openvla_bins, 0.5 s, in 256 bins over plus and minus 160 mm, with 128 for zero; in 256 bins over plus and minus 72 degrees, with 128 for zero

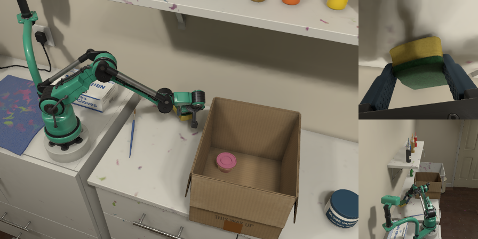R 29 -30 1184, -15 19 97, -96 19 -19, 52. Camera 867, 0 -70 -71

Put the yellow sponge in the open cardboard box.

149 88 48 121 150 133 171
